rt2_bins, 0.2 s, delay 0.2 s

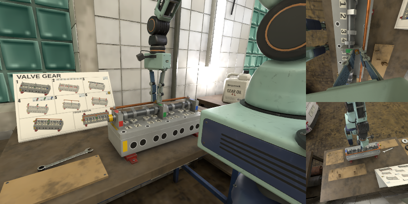R 451 30 1001, 0 0 -100, 95 32 0, 19. Base. Camera -89 393 1159, 81 -52 -27, -53 -85 2

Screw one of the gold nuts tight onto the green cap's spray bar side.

0 128 128 128 128 128 174 255 128 128 128
